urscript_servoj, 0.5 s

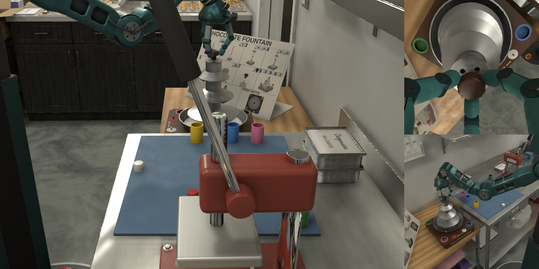R joints -59 51 76 -18 -92 -157, 403 478 1086, -1 0 -100, -87 -49 1, 29, tips 0 -24 153, 21 12 153, -19 11 153. Torso joints 739. Base. Camera 916 -832 1458, -35 83 -43, 92 39 0
servoj([-1.0349, 0.8912, 1.3310, -0.3203, -1.6017, -2.7321])
rq_move(204)
set_thumb([0.000, -0.024, 0.153])
set_index([0.021, 0.012, 0.153])
set_middle([-0.019, 0.011, 0.153])
set_torso([0.739])
set_base([0.000, 0.000, 0.0000])

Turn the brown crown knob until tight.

servoj([-1.0991, 1.1049, 0.8469, -0.7450, -1.8919, -1.7881])
rq_move(238)
set_thumb([0.000, -0.003, 0.143])
set_index([-0.001, -0.002, 0.141])
set_middle([0.001, -0.001, 0.141])
set_base([0.000, 0.000, -0.0001])
